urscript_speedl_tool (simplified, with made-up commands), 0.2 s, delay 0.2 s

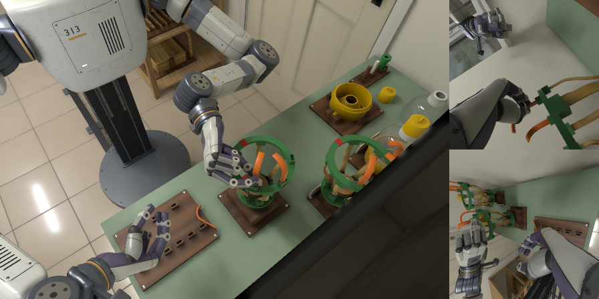R -135 575 212, 21 3 98, 49 86 -13, 17, tips 15 31 124, 24 63 125, 6 63 125, -10 40 66, -21 40 59. L 56 547 282, 89 17 -43, 44 -3 90, 0, tips 15 -42 124, 23 -54 125, 6 -54 125, -10 -42 56, -22 -42 51. Base. Camera 812, 0 85 53, 100 0 0

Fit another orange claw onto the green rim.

right: speedl(in_tool([0.000, 0.000, 0.000, 0.00, 0.00, 0.00]), a=5)
right: rq_move(209)
right: set_thumb([0.000, 0.000, 0.000])
right: set_index([0.000, 0.000, 0.000])
right: set_middle([0.000, 0.000, 0.000])
right: set_ring([0.000, 0.000, 0.000])
right: set_little([0.000, 0.000, 0.000])
left: speedl(in_tool([0.026, -0.002, 0.004, 0.00, 0.00, 0.00]), a=5)
left: rq_move(255)
left: set_thumb([0.000, 0.000, 0.000])
left: set_index([0.000, 0.000, 0.000])
left: set_middle([0.000, 0.000, 0.000])
left: set_ring([0.000, 0.000, 0.000])
left: set_little([0.000, 0.000, 0.000])
set_base([0.000, 0.000, 0.00])
